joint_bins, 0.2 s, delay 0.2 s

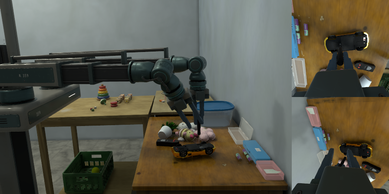R joints 14 103 114 27 -69 75, 757 -244 939, 44 33 -83, -90 15 -42, 34. L joints -21 190 193 0 -90 -59, 786 -108 900, 1 0 -100, -98 -17 -1, 14. Torso joints 650. Camera 673 -1139 1227, -9 97 -20, 99 8 -6

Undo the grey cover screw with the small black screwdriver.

128 128 128 128 128 128 107 128 128 128 128 128 128 0 127
